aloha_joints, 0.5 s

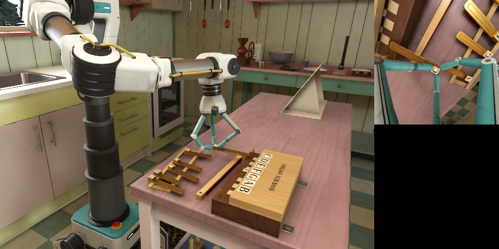R joints 66 25 -80 90 -118 87 66, 523 -10 29, 11 -1 -99, -99 6 -12, 18, tips 0 -16 165, 13 8 165, -13 8 165. Torso joints 409. Base. Camera 803 -779 438, -42 84 -35, 89 45 1
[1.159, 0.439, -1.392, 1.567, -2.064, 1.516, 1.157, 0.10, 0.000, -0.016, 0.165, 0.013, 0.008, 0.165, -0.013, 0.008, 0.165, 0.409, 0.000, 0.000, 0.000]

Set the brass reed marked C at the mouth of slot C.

[1.172, 0.406, -1.376, 1.457, -2.038, 1.510, 1.096, 0.02, 0.000, -0.009, 0.161, 0.005, 0.003, 0.161, -0.005, 0.003, 0.161, 0.410, 0.000, 0.000, 0.000]
